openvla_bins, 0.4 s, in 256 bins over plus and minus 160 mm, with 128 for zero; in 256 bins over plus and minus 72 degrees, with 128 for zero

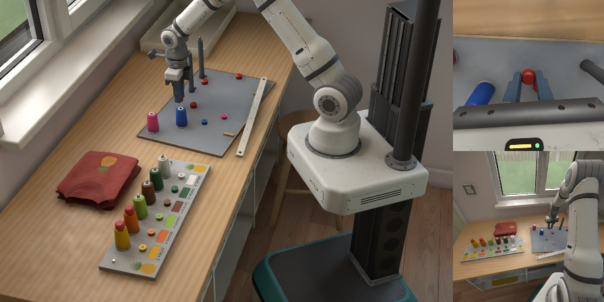R -157 -181 2126, 2 80 60, 28 -59 76, 23. Base. Camera 1176, -2 -80 -60

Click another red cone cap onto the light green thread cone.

106 137 62 128 128 128 42 128 128 128
